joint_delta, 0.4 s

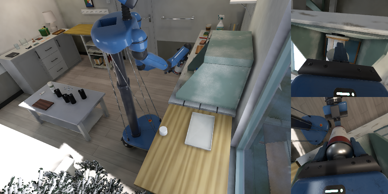R joints -37 42 64 21 -106 88, 500 190 1060, -22 26 -94, 72 69 2, 67. L joints 32 -7 85 73 -76 -98, 475 218 927, 65 -69 -33, 73 68 1, 0. Torso joints 801. Base. Camera 65 -1308 1993, 0 75 -66, 99 -11 -12

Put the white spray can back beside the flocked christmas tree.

R475466585395498501498 L451545386648532363500 B500500500
